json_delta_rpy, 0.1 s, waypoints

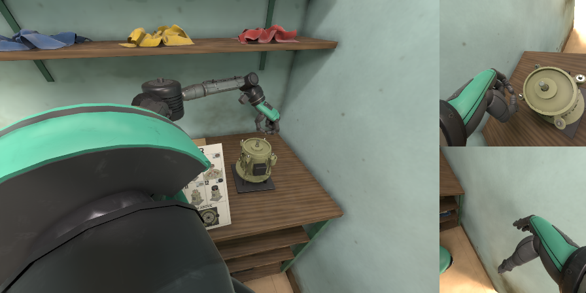R 260 -376 481, 0 0 -100, 99 14 0, 96, tips 15 -12 123, 21 106 124, 4 106 125, -13 107 122, -28 104 102. L 512 427 206, 0 -1 -100, -53 85 0, 0, tips 18 -36 106, 19 -56 107, 6 -45 63, -10 -42 56, -22 -42 51. Base. Head 57 39. Camera 50 72 588, 42 65 -63, 84 -55 -1

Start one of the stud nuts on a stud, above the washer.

{"right": {"position": {"x": -0.6, "y": 0.1, "z": 0.0}}, "left": {"rotation": {"roll": -1.2, "pitch": 2.6, "yaw": 3.0}, "thumb": {"thumb_x": 0.4, "thumb_y": -4.0, "thumb_z": -1.8}, "index": {"index_x": 0.5, "index_y": 3.2, "index_z": -1.6}, "middle": {"middle_x": 0.0, "middle_y": 0.8, "middle_z": 0.7}, "ring": {"ring_x": -0.1, "ring_y": -0.2, "ring_z": -0.1}, "little": {"little_x": 0.4, "little_y": 0.0, "little_z": -0.1}}, "base": {"forward": -0.1, "left": 0.0, "turn_left": 0.0}, "head": {"pan": -0.8, "tilt": 0.0}}
